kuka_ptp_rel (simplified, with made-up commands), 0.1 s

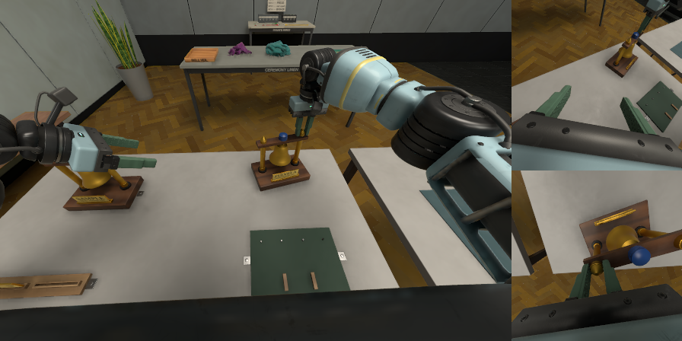R joints 114 14 -91 41 -88 92 -161, 665 -190 1010, 0 -1 -100, -15 99 -1, 23. L joints 56 62 -16 125 -97 70 -1, 487 261 1087, 53 -55 -64, -72 -70 1, 90. Torso joints 450. Base. Camera 167 -4 1363, 67 -3 -74, -4 -100 0

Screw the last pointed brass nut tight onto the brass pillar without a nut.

R: PTP_REL {A1 0.59, A2 -0.19, A3 -1.76, A4 -0.29, A5 1.60, A6 -0.57, A7 11.48}
R: GRIP(18.9)
